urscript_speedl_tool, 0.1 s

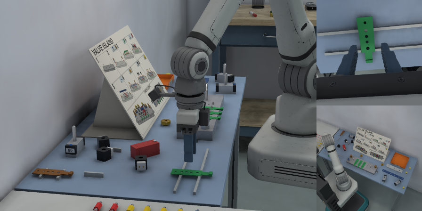R 67 506 1185, 0 100 1, 21 -1 98, 40. Camera 566, -1 31 95, 100 2 0

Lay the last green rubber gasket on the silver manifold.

speedl(in_tool([0.003, -0.001, 0.025, 0.00, 0.00, 0.00]), a=5)
rq_move(163)
